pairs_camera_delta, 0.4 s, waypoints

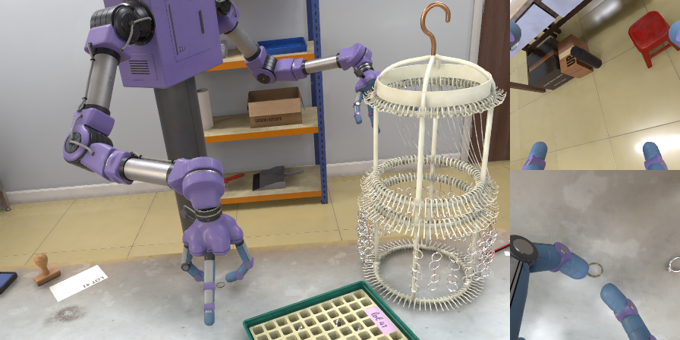R -82 262 1087, 10 90 42, 99 -6 -11, 26, tips 0 -23 163, 146 0 157, 0 23 163, -146 0 157. L 472 -203 1647, 29 86 -41, -95 22 -20, 195, tips 0 110 179, 110 0 179, 0 -110 179, -110 0 179. Camera 1458, -11 -90 -42

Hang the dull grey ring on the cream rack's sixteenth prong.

R: position x=+1 y=+13 z=+6 rotation rx=-0.2 ry=+0.0 rz=+0.0 grip=-1 thumb thumb_x=+0 thumb_y=+0 thumb_z=+0 index index_x=+0 index_y=+0 index_z=-1 middle middle_x=+0 middle_y=-1 middle_z=+0 ring ring_x=+0 ring_y=+0 ring_z=-1 | L: position x=+0 y=+0 z=+0
